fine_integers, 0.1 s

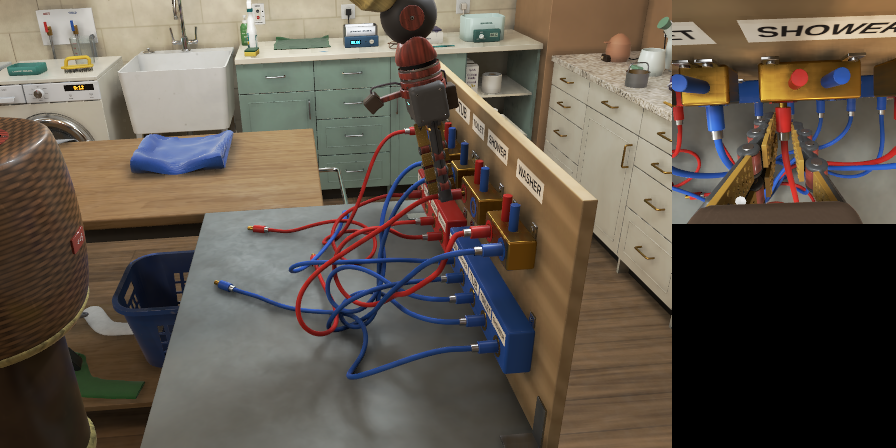R 827 -70 269, 21 -4 -98, -1 -100 4, 16. Base. Camera 592 -995 664, 6 90 -44, 100 -8 -4
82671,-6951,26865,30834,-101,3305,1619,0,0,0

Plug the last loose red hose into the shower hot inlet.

84093,-6714,27025,29862,39,3740,48,-14,0,-3
